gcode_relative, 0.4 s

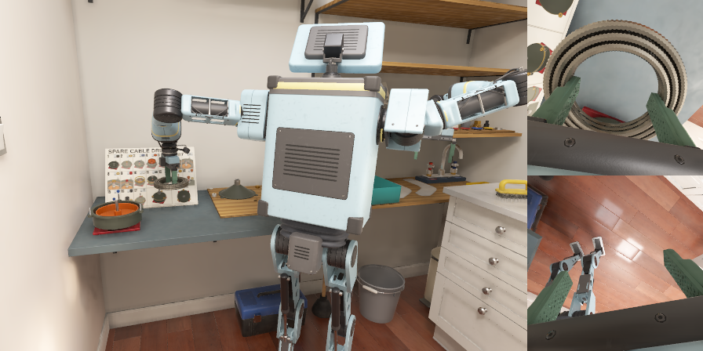R 326 -348 1117, 0 0 -100, 0 -100 0, 110. L -23 675 955, 0 -1 -100, -53 -85 1, 81. Base. Camera -1114 -288 1359, 88 41 -25, 43 -90 3

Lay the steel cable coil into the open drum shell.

T2 G91 G1 X-86.9 Y45.7 Z4.1 A0.0 B0.0 C0.0 S92.3
